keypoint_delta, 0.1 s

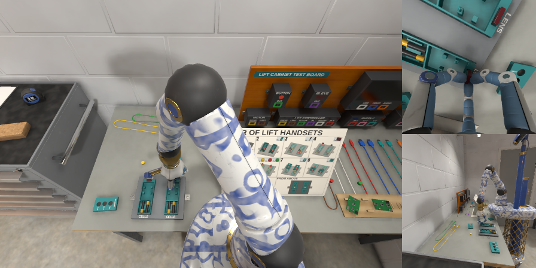R -113 761 309, -5 100 -2, 9 2 100, 7, tips 0 -13 132, 9 5 131, -10 5 132. Base. Camera 793, 0 82 58, 100 0 0

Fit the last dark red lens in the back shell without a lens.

R504501501495500505495501491t500506496i500496499m501496499 B500500500
